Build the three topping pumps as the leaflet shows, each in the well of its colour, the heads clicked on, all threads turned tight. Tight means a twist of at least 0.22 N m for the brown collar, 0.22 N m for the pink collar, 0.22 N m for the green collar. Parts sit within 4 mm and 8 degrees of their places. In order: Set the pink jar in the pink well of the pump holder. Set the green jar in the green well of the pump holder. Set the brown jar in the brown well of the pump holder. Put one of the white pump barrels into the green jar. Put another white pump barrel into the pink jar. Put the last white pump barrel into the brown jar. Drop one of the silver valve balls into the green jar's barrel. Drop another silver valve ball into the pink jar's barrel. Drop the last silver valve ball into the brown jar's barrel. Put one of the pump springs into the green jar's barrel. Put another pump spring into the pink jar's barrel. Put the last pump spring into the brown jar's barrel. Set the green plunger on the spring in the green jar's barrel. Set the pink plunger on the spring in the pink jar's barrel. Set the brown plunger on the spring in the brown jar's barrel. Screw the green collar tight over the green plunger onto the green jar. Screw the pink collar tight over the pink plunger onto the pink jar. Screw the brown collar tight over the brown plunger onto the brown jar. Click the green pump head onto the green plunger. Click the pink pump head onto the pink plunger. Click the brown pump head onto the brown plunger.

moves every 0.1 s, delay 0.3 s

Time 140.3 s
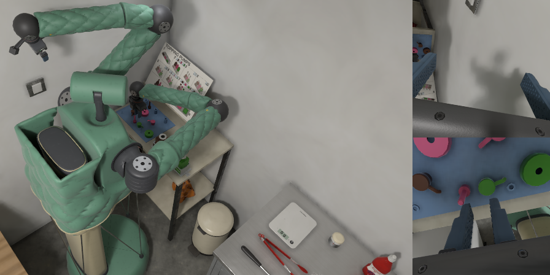C550 R452908618501600499569499427023e556819556 L360746548482583553432450554110e479712574

R498499501
hold
R500499499
hold
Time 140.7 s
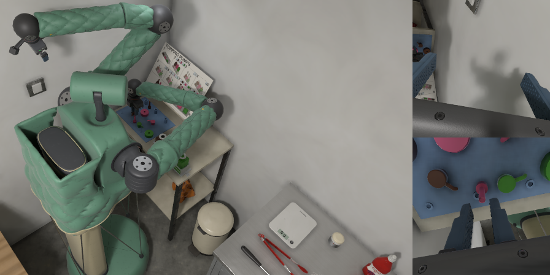C550 R449908621500600500569500427023e553820559 L361746548482583553432450554110e480712573

hold
hold
R501498497
hold
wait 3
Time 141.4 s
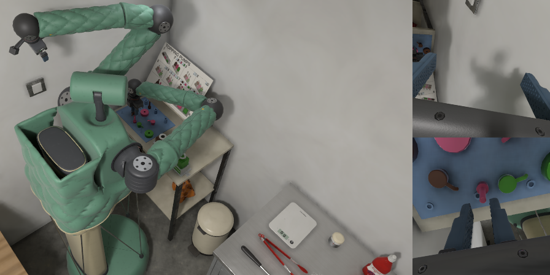C550 R449909621500600500569500427023e553820558 L360746548482583553432450554110e479712573

R500504498
R500510498
R499516498
R499518499
R500516499
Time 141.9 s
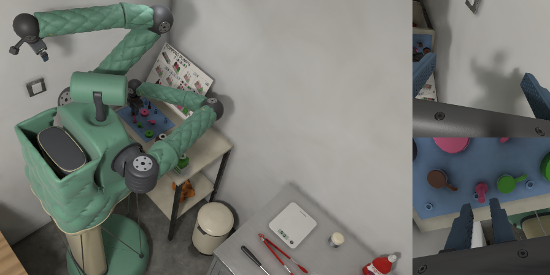C550 R449910621500600500569500427023e553822558 L360746548482583553432450554110e479712574

R500511498
R500504498
hold
hold
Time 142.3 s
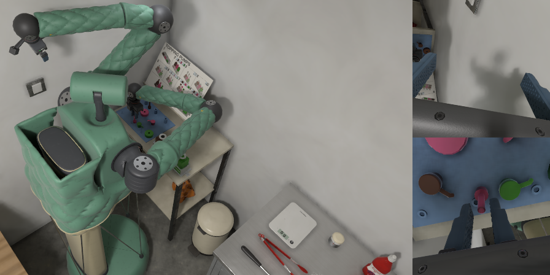C550 R449917621500600500569500427023e552825559 L361746548482583553432450554110e479712574

R500499499500500500485
hold
hold
hold
hold
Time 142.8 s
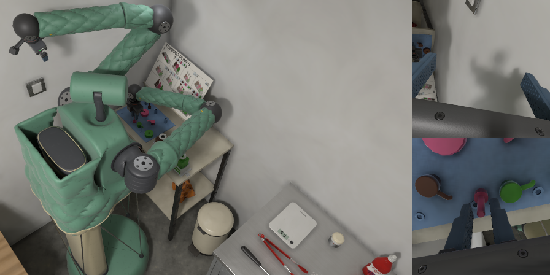C550 R449918621500600500569500427023e552826559 L361746548482583553432450554110e479712573

hold
hold
hold
R499495498
R499488498500500500497
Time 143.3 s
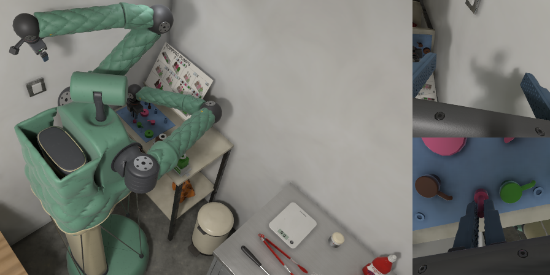C550 R449918621500600500569500427009e552826559 L361746548482583553432450554110e479712573

R500477499
R500465499
R501457498
R503453495
R509455489
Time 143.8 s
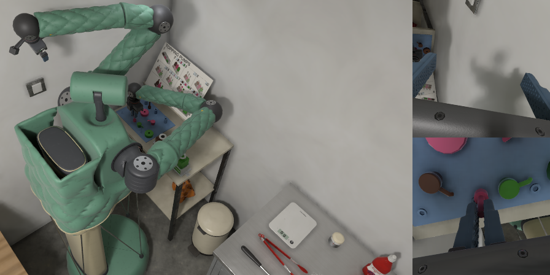C550 R449912621500600500569500427009e553821559 L361746548482583553432450554110e479712573

R517458481
R525469472
R533480464
R538491459
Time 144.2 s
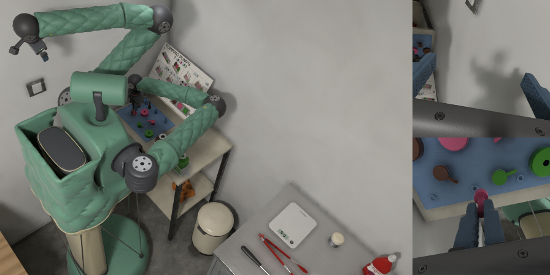C550 R452894618500600500568500427009e559811555 L360746548482583553432450554110e480712573

R540496456
R539498456e537496458
R539499456e538495454
R538499456e535496453
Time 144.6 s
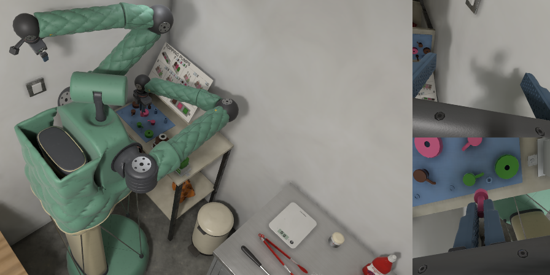C550 R466887604500600500569500427009e575806541 L361746548482583553432450554110e479712574

R539498455e536495448
R540499455
R540499456
R538499458
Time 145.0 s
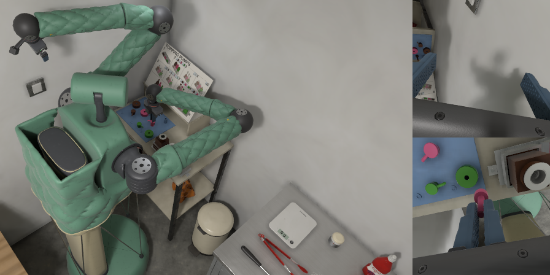C550 R481886589500600500569500427009e586804527 L361745548482583553432450554110e479712574

R536499460
R532499465e520496448
R525498471
R516499481
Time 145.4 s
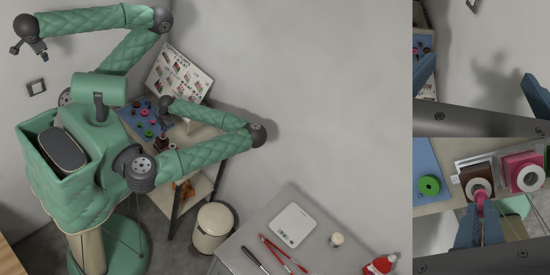C550 R499887569500600500569500427009e602803499 L361746548482583553432450554110e479712574

R508501490
R503502496
hold
hold
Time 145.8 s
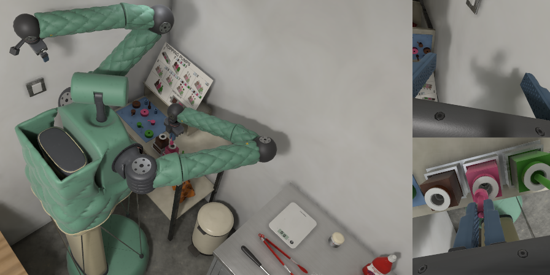C550 R510887559500600500569500427009e607802486 L361745547482583553432450554110e479712574

hold
hold
hold
hold
